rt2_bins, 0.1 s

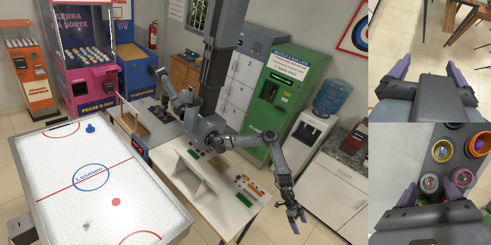R -2 -613 56, 12 -17 -98, -81 -59 0, 67. L -50 892 211, -10 70 -71, 99 14 0, 94. Base. Camera 968 933 1322, -52 -61 -60, -82 56 13

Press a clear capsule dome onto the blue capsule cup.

0 129 122 139 128 128 126 72 128 128 128 128 128 128 0 128 128 128
